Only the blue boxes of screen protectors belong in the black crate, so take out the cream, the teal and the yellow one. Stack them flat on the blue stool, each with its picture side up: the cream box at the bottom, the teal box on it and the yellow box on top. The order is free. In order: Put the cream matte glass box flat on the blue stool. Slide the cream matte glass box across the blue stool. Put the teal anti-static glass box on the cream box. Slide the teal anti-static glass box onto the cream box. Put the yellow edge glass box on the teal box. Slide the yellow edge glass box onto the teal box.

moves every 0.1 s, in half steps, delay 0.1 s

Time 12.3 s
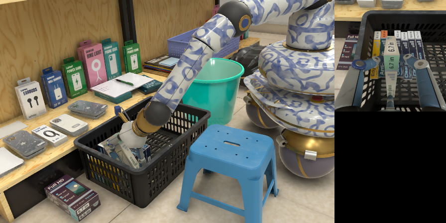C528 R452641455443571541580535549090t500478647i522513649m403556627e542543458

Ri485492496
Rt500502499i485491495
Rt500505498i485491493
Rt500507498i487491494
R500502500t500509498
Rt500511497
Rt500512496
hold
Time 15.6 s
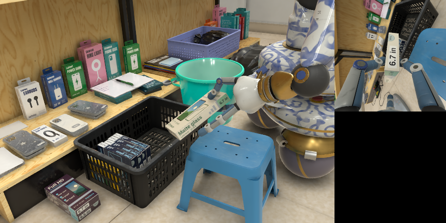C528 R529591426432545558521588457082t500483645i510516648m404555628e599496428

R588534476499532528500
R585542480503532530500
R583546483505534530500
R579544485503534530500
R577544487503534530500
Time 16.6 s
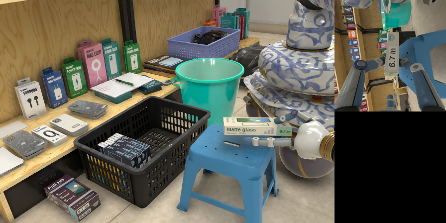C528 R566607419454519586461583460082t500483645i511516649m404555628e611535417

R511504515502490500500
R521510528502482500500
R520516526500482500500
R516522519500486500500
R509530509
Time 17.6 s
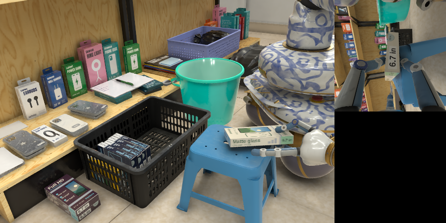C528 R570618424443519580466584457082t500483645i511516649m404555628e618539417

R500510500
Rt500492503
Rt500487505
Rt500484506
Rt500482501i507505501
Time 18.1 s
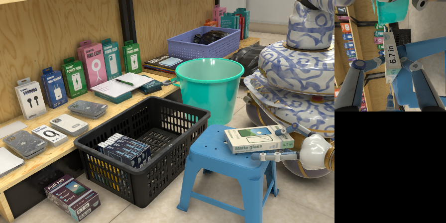C528 R570621424443519580466584457084t500476648i512510649m404555628e618541417

R500498500t500485497i511512502
Rt500490494i510514502
Rt500496497i510513500
R500500500t500501500i513508500
Rt500502501i510500499
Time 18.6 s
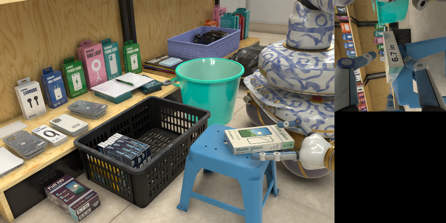C528 R570621424443519580466583456105t500456645i519520649m404555628e618541417

Ri506495499
Ri502494498
Rt500501500
hold
hold
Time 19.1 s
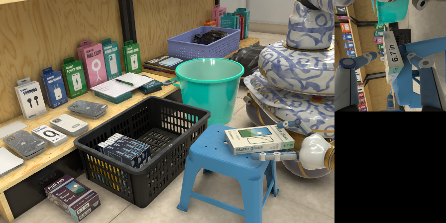C528 R570621424443519580466583456108t500458646i529517647m404555628e618541417

R526500500
R548498502498500500500
R541496504486502499500
R527494506475506494500
R519486506463508491500
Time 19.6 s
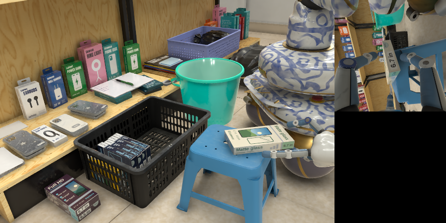C528 R578621425443525579467580451108t500459646i529517647m404555628e621538417

R513482507453510490500
R507482509451512490500
R503482512451512488500e494390527
R503486510449510489500e495394535
R501490510449510489500
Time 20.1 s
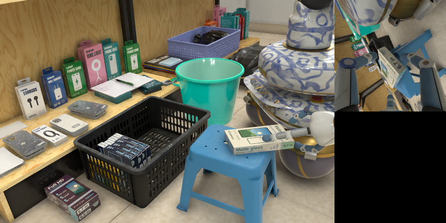C528 R581618427454562564468555423108t500459646i529517647m404555628e621509421

R499492512451512488500
R497496512451512490500
R495500512451510490500
R495502514449510489500
R493504515449510489500
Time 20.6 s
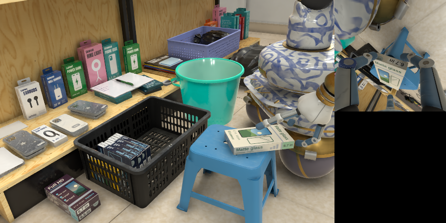C528 R581618430467589531463518409108t500459646i529517647m404555628e618487432

R491506513451510490500
R487504509461508491500
R482502504473504494500
R474502500486502497500
R466500499
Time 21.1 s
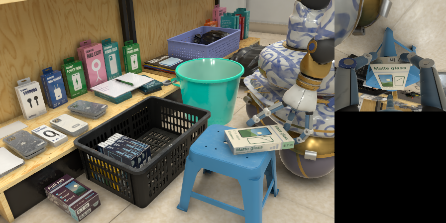C528 R577619431476597500456489411108t500459646i530517647m404555628e616481437

R464500497i499500500
R464500497i498500500
R463500495i497500500
R463500495i496500499
R465500495
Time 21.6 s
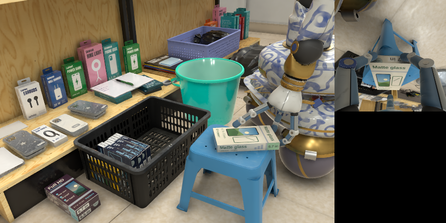C528 R567619430476597499456488411108t500459646i529517647m404555628e606481437

R468500497
R480498498i501500500
R492498499i502500501
hold
Rt500502499
R502494500t500505498
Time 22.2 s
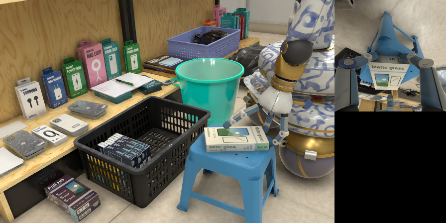C528 R562619430476597499456488411108t500459646i529517647m404555628e600481438

R506468501500498500500t500507498
R504442502504494500500t500507497
R468436507512482499500t500499501
R427442511520468498500t500494502
R409450514522462498500t500493503
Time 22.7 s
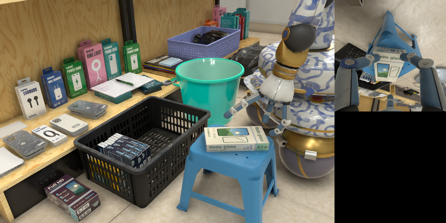C528 R559609430476597501463491408103t500466644i529517647m404555628e597472448

R409458516524460498500
R409470518526460500500
R405480521526456500500
R406490525526454500500
R406496526526454500500
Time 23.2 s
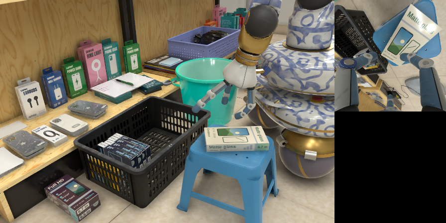C528 R534598435474596514501514401108t500459647i529517647m404555628e578470461

R410500526526456502500
R412500526526456502500
R416502524526454502500
R416504526526454502500
R416504528526454502500
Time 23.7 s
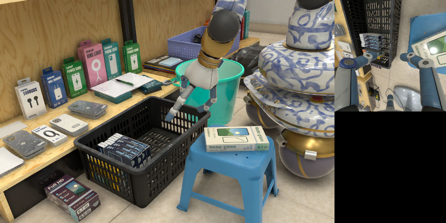C528 R508598443466591524542538418108t500459647i529517647m404555628e566478463

R418506527526454502500
R420508527526454502500
R422510527526454502500
R422510527526454500500
R422512529526454500500
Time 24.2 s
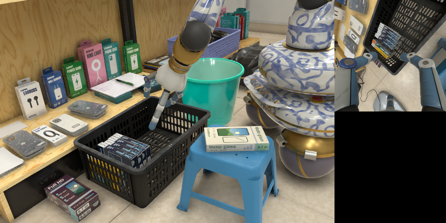C528 R485599451454584529571555455108t500459647i529517647m404555628e557486464

R422516527526452502500
R424524527526452502500
R426532527522458502500
R430538524518464502500
R432546524518466500500
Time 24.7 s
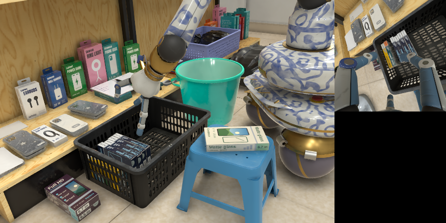C528 R463605459442577528580559502108t500459647i529517647m404555628e548497466

R434552524516468501500
R432560524516470503500
R438558520514472503500
R463536511508480501500
R490510501
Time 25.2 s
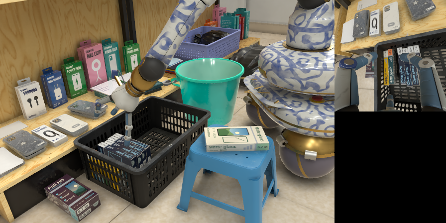C528 R443619466435573523575556534108t500459647i529517647m404555628e538516470

hold
hold
hold
R500500498
R492512497
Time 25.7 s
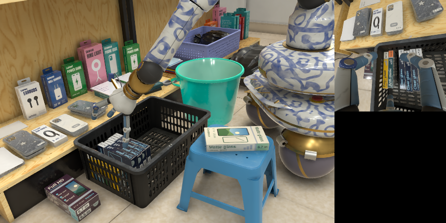C528 R442620467434572521574556537108t500459647i529517647m404555628e538518470

R482534496
R474550496
R469554495
R478548496
R490540499
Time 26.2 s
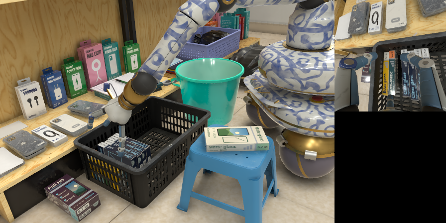C528 R437630465435572522574556537108t500459647i529517647m404555628e535531473

R498530498
R500522500
R502514502
R507514507
R509514513
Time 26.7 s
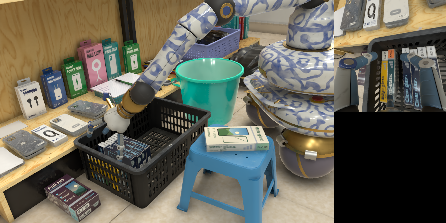C528 R436636466435573521574556537108t500459647i529517647m404554629e535539474

R509514515
R512516517
R512518517
R509520513
R509522509
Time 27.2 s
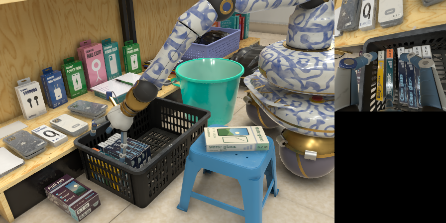C528 R438637469435574519575556535107t500459647i529517647m403551629e535535474

R507524505
R506522501
R506522499
R506520497
R508520495
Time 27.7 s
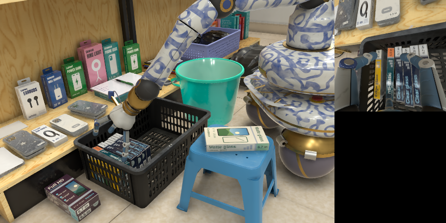C528 R440638470436575518575556535106t500459647i529517647m404550630e535534474

R509518493
R511518493
R511518493
R511518493
R513516493
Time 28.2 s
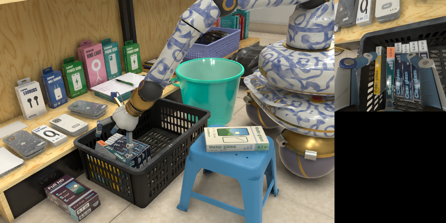C528 R443638468436575517575556536109t500459647i529517647m402553627e536532471

R515516491
R513514489
R513514489
R513516489
R513516491
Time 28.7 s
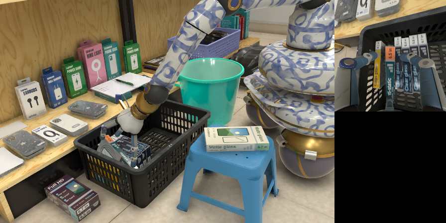C528 R447639464436575518575556536109t500459647i529517647m401554627e538531466

R513516491
R511516489
R511516489
R509514493
hold
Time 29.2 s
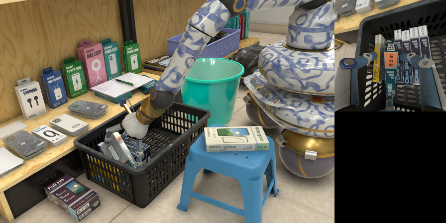C528 R451641461436574518575555536110t500459647i529517647m401555626e540531462

R498508504
hold
hold
R496506504t500502500i498499500
Rt500520500i491495502
Ri489494501
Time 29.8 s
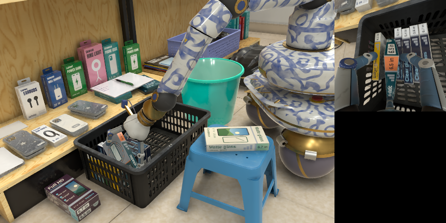C528 R452642460436574519575555537108t500460647i529517647m401556626e540532461

Ri488493500
Ri486492497
Ri485491496
Rt500504498i485491494
Rt500507497i484490493
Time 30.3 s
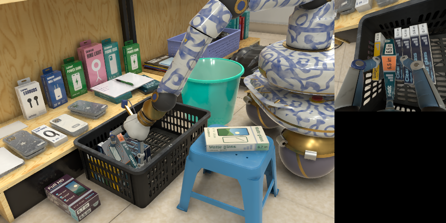C528 R452642460436574519575555537088t500477647i516509648m401556626e540532461

Rt500510496
Rt500511496
Rt500512496i486490493
Rt500513495
hold
R498502504
R499484506
R501458510
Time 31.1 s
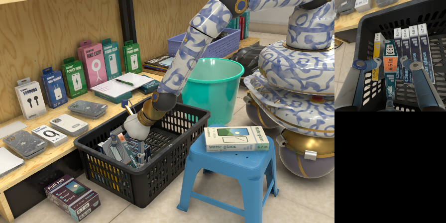C528 R452642460436574519575555537086t500480646i514512649m400556625e541532461

R503428512t500498500e510434497
R509408511t500496501
R513400509498504504500t500496501
R516396505494508505500t500502500
R520396498487516509500t500509497
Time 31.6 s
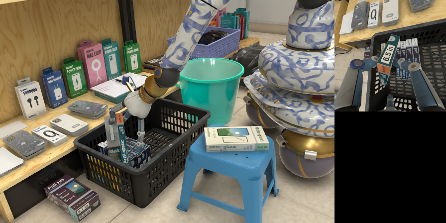C528 R454620463434572520573558536083t500472648i507508646m404555628e544513460

R525398492481524514500t500515495
R533406485479526516500
R542416480477526516500
R560434475479526516500t500505498
R575452467484528518500t500506497
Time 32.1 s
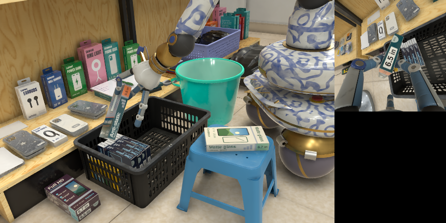C528 R464595459429567522569572508082t500476648i505511646m404555628e555491460

R587466460484528520500t500509496
R595472457484526520500t500513495
R597476457484526518500t500516494
R595480459485528517500t500518493
R597488459488526519500
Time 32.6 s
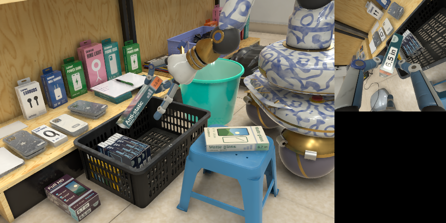C528 R488586449424558529555581480081t500478647i506512646m404555628e570481454

R599496459492526521500
R601500461494526521500
R599502461494526519500
R601502461494526519500
R601504461494526521500
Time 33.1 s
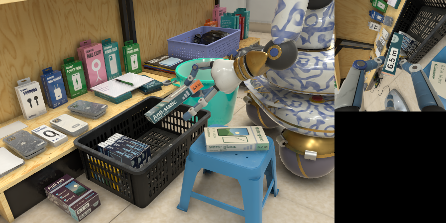C528 R515585438423548543532586462081t500481646i507515647m404555628e583482443

R599506463494526521500
R595510465494526521500
R596522469496528522500
R592532474500530524500
R590542476502534526500
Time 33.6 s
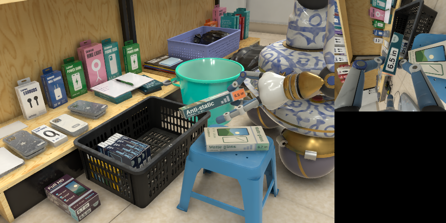C528 R542589430428536559504588452081t500481646i507515647m404555628e595492431

R590548478502534526500
R587550480502534526500
R579546483502532526500
R549530492501520516500
R518510498
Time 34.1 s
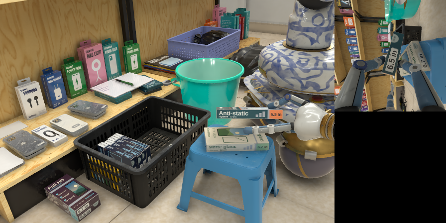C528 R565601425442520579470585457081t500481646i507515647m404555628e604518419

hold
hold
R502504504500488500500
R507512505500474500500
R506516503500472502500
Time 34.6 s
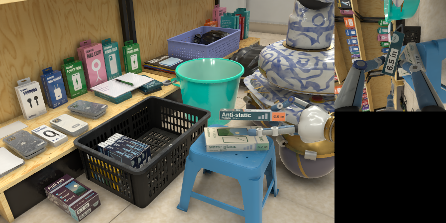C528 R566602425438519576472585455081t500481646i507515647m404555628e606520418

R506520503500478502500
R504532502500488500500
R500540500
R500538500
R500528502
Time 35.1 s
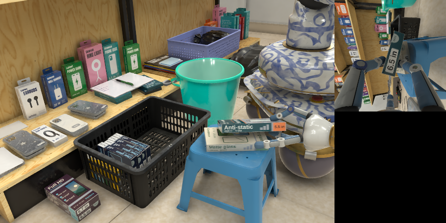C528 R567610425428519567478585452081t500481646i508515647m404555628e611524418

R500522502500498500500
R500520500
hold
hold
Rt500492503
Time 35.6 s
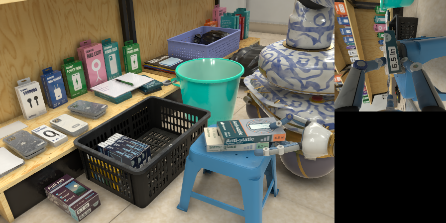C528 R567615425428518567478585453082t500483645i513515650m404555628e612530417

Rt500488504
Rt500483501i504502500
R500500500t500486497i511512501
Rt500490494i509516502
Rt500490497i511515501
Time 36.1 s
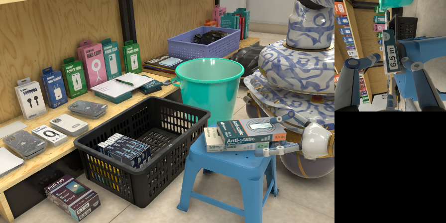C528 R567615425428519567478585452097t500464646i517517649m404555628e612530417

Rt500496500i511504499
Rt500499502i514498498
Ri516493497
Rt500501501i518493497
Rt500501501i508497500
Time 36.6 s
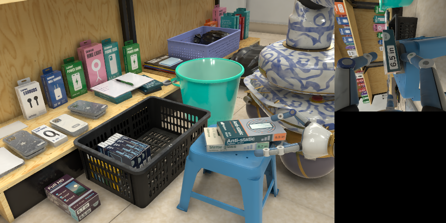C528 R567615425428519567478585452109t500459645i532516647m404555628e612530417

Rt500500501i497501501
Ri492503501
Ri492502500
hold
R504500502
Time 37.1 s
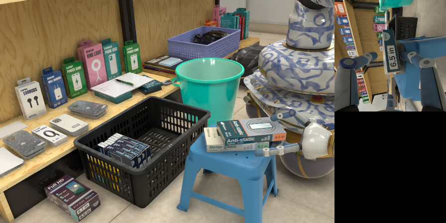C528 R567615425428519567478585452108t500459646i531517647m404555628e612530417

R520500502
R538498501498502500500
R534494501484506495500
R523490506469512491500
R513484509461516489500
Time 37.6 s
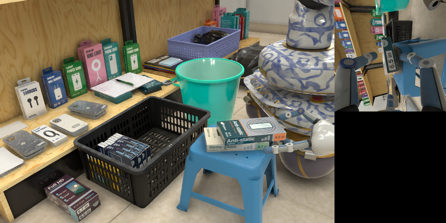C528 R574615426430526567478581445108t500459646i530517647m404555628e614527417

R507482509457518488500e464406523
R505482508455516486500
R501484508453516486500
R499486510453518486500
R499488512455518486500
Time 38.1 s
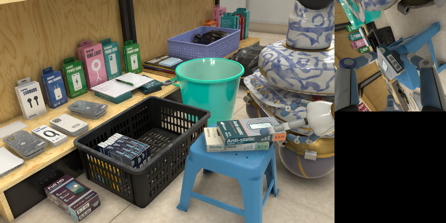C528 R576612428445561557476554419108t500459646i530517647m404555628e606502424

R499492510455518486500
R495496510453518486500
R493500513453516486500
R493502515455516486500
R493504515455518486500
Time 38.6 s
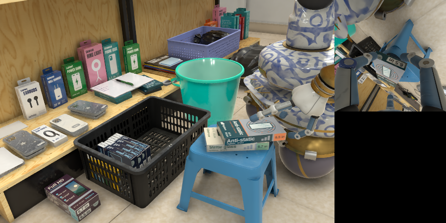C528 R575612431462587531467518407108t500459646i530517647m404555628e600482437

R491504513455516488500
R489504511459514488500
R489504511465512489500
R482500506479508494500
R474496496492502499500
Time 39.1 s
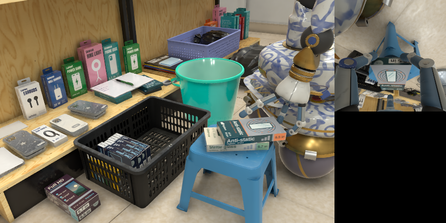C528 R573613433475597501455489411108t500459646i530517647m404555628e608475442

R467500493
R465500495500500500500i499500500
R463500495i498501500
R465500495i497501500
R478498496
